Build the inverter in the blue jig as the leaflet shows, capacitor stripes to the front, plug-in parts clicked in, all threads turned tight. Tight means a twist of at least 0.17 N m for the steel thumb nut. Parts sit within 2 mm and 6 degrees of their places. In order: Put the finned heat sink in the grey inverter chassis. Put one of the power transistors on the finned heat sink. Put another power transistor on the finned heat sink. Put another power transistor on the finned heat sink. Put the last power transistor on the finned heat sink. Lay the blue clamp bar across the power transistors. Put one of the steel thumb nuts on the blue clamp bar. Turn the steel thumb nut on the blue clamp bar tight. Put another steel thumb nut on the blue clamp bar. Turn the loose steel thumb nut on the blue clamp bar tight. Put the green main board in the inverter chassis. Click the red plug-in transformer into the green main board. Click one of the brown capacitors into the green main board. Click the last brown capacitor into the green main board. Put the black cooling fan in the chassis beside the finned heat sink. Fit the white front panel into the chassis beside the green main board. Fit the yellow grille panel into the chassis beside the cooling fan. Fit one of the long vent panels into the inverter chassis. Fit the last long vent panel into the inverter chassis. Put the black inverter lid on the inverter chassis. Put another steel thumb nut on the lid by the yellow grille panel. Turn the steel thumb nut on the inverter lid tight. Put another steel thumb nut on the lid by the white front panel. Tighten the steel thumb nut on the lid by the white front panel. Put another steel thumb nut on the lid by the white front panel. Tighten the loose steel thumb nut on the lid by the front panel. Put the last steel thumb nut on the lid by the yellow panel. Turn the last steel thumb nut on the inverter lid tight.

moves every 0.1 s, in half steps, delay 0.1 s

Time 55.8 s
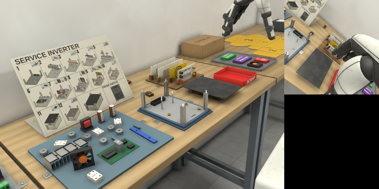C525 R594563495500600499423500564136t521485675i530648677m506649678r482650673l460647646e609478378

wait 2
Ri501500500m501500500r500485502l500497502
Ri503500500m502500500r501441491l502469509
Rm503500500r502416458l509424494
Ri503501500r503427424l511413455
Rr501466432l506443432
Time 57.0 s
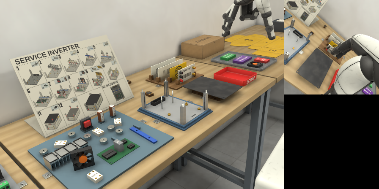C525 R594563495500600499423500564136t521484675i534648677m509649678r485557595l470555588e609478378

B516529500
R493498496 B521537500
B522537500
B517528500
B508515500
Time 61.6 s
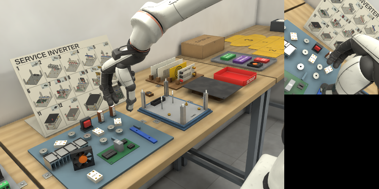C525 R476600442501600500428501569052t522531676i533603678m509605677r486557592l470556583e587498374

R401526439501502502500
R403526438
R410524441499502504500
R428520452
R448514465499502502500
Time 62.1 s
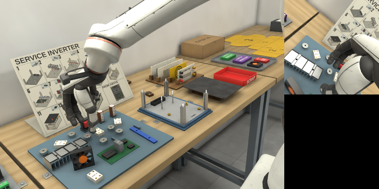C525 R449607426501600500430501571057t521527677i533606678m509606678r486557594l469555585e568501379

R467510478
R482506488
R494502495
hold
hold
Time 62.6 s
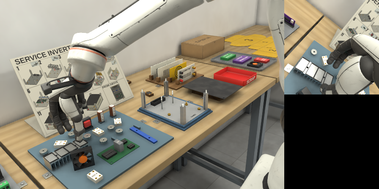C525 R442610421501600500430501572057t521527677i533606678m509606678r486557594l469555585e561503379

hold
hold
R504496501
R507496502
hold
hold
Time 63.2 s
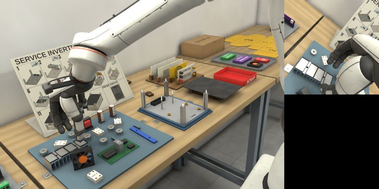C525 R443609421500600499430501572057t521527677i533606678m509606678r486557594l469555585e561503379

hold
R488522495
R476544490
R478554490
R488544493
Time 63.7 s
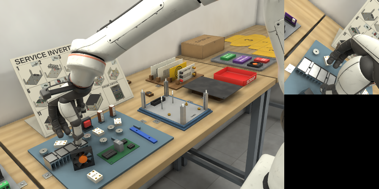C525 R440614420501600499430501572057t521527677i533606678m509606678r486557594l469555585e557504380

R497530497
R502520499500502500500
hold
R502500499
hold
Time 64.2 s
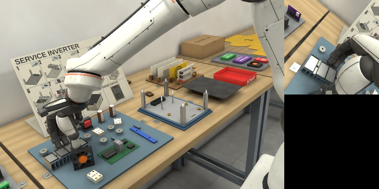C525 R438623419501600499431501572057t521527677i533606678m509606678r486557594l469555585e552506380

hold
Rt500503500i500497500m500497500
Rt500505500i500495500m500495500
hold
Rt500504500i500495500m500495500
Rt500504500i500495500m500495500
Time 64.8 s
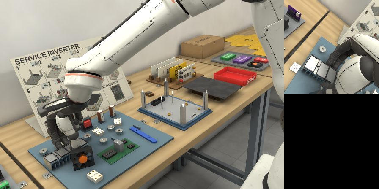C525 R438622419501600499431501572048t522531677i533601678m508601678r486557594l469555585e552506380

Ri500495500m500495500
Rt500504500i500495500m500495500
Rt499500500i500499500m501500500
Rt501513497i499494498m500494498r500500498l501500498
Rt502527492i499488496m500488495r500500496l501501496
R505496503t503537488i498483495m499483493r500500496
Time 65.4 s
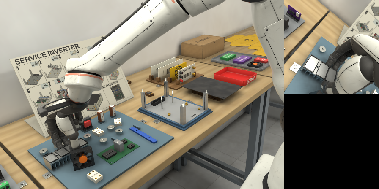C525 R438622419501600499431501572040t522535676i533596678m509596678r486557593l470555584e552506380

R516478512r500500496l501501496
R532462526t503535489i498482495m499482493r500500496l501501496
R557454546r500500496
R575458564r500501496l500501497
R583462572500500500500r500501496l500501497
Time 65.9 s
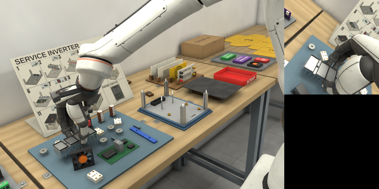C525 R447615427501600499431501572038t522537676i534595678m509596677r486557586l470557578e560503381

R588466575
R590470574r500501496l500501497
R591472576
R591474578
R591476576r499502498l500501498
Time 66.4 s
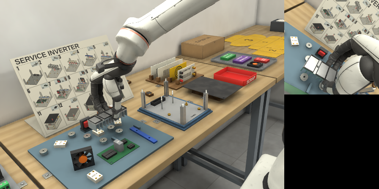C525 R471607447500600499431501572038t522537676i534595678m509596677r486558581l469559574e577499380

R593480577
R591482576
R591484578r500502499
R591488578
R591492578
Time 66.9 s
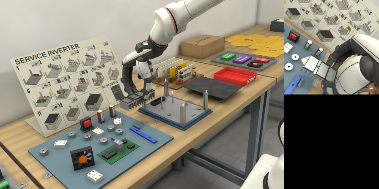C525 R495603469500600498431501572038t522537676i534595678m509596677r486561579l469560572e585498377

R589496576
R586504573
R580516567
R558528548
R536534529
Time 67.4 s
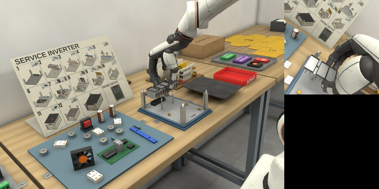C525 R518604488499600498430501572038t522537676i534595678m509596677r486561579l469560572e585498382

R515530510
R504520501
hold
R499500498
hold
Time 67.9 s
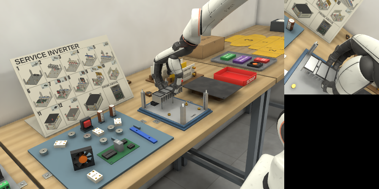C525 R521610491500600499430501572038t522537676i534595678m509596677r486561579l469560572e583499386

hold
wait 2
R499498498
R499498496
R499498496
hold
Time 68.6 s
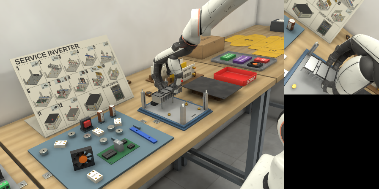C525 R520610490500600499430501572038t522537676i534595678m509596677r486561579l469560572e583499386

hold
R500500500501500502500
R500504500t504536488
R501508498501500502500
R501510498
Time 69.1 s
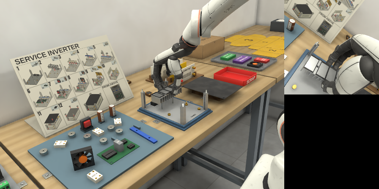C525 R520611490500600499430500572038t522537676i534595678m509596677r486561579l469560572e583499386

R502512499
R502510499
hold
R500500500
hold
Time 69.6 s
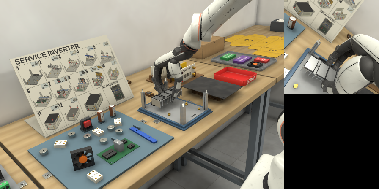C525 R520614490499600499431500572038t522537676i534595678m509596677r486561579l469560572e583499387

hold
R501508498
R502518499
R502526499
R501526498
R501518498
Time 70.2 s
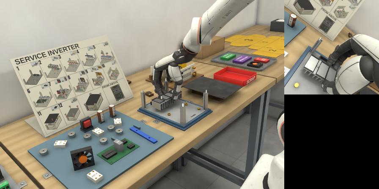C525 R520618490499600499430500572038t522537676i534596678m509596677r486561579l469560572e582500389

R499510498
R500504500
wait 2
Rt502518496i499491498m500491497
Rt500499500i500499500m500499500
Ri500501500m500501500
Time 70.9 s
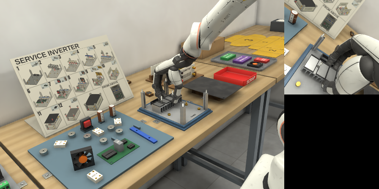C525 R520621490499600499430500572038t522537676i534596678m509596677r486561579l469560572e581500391

Rt500499500i500502500m500502500
Rt500499500i500502500m500502500
Rt500498500i500503500m500503500
Rt500492500i500508500m500508500r500498505l501498505
Rl500498504
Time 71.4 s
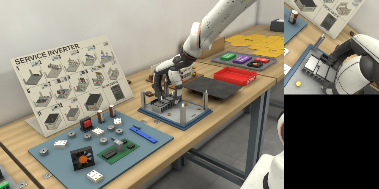C525 R520621490499600499430500572045t522533676i534599678m509599678r486561579l469560572e581500391

Rt500495500r500497510l501497508
Rl500499505
R500500500i500504500r500500505l500500505
Rr500500503l500500502
R499490496i500505501m500501500r500500503l501500502
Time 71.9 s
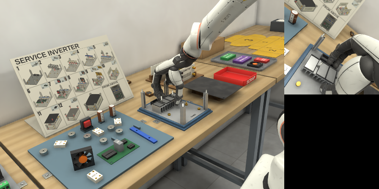C525 R520621490499600499430500572057t522527676i534604677m509605678r486558590l469557581e582500391

R495470491l501500502
R487454477502498499500r500499502l501500502
R475446455503498497500i500499500r500499502l500499502
R468446440501498498500i500498499
R465446437501496498500l500499501
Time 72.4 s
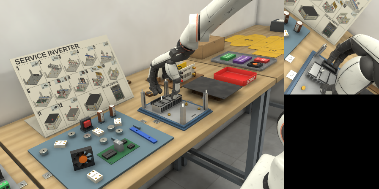C525 R516611483500600501430499571059t522527676i534608678m509606678r486557594l469556584e584499383

R470456446501496498500i500499500
R477468457501496498500
R485480469l501500500
R491488482
R495492489
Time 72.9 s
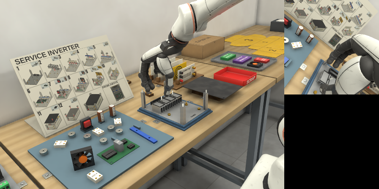C525 R510602472502600503428499569059t522527676i534606678m509606678r486557594l470556585e590498372

R497496497
hold
hold
hold
Rt500499501i500502501m500499500
Rt499490502i497512502m499487495
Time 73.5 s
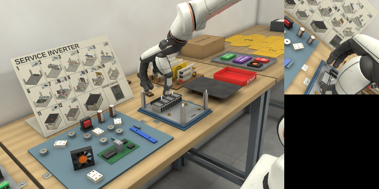C525 R509601471502600503428499569059t522527676i534606678m509606678r486557594l470556584e590498371

Rt499475502i494524502m498465471
Rt500466500i491533499m499457442
Rt500468497i492529496m500470441
Ri493518496m501490464
Rt500492498m501498487
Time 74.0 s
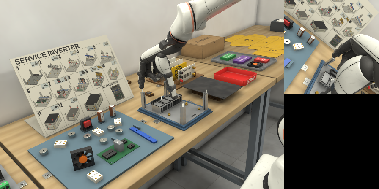C525 R509601471502600503428499569092t521489677i524644678m508561617r486557594l470556584e590498371

Rm501500493
Rm501501494
hold
R501498498t500506501i500492502
R490494480501498498500t500511501i500486502
